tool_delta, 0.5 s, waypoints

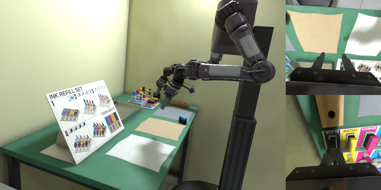R 158 427 1759, -29 95 11, -38 -1 -92, 19. L 146 328 1103, -31 94 14, -40 0 -92, 55. Base. Camera 499, 2 25 97, 100 -9 0

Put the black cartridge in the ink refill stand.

R501500513500500500494 L501500500500500500500 B500500500
